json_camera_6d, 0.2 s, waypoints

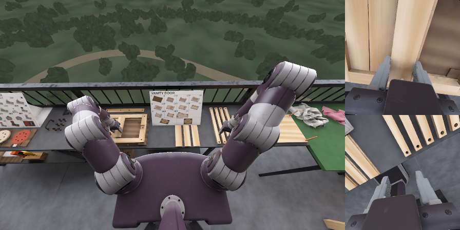R 349 125 764, 0 53 85, 95 26 -16, 53. L -439 127 919, 1 54 84, 100 -1 0, 47. Base. Camera 908, 0 -53 -85
{"right": {"position": [0.349, 0.125, 0.764], "rotation": [0.307, -0.810, 0.500, 0.952, 0.262, -0.160], "gripper": 0.053}, "left": {"position": [-0.439, 0.127, 0.919], "rotation": [-0.011, -0.844, 0.536, 1.000, -0.012, 0.001], "gripper": 0.047}, "base": [0.000, 0.000, 0.000]}

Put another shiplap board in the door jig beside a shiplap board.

{"right": {"position": [0.349, 0.125, 0.764], "rotation": [0.307, -0.810, 0.500, 0.952, 0.262, -0.160], "gripper": 0.053}, "left": {"position": [-0.438, 0.130, 0.920], "rotation": [-0.011, -0.862, 0.507, 1.000, -0.012, 0.000], "gripper": 0.037}, "base": [0.000, 0.000, 0.000]}
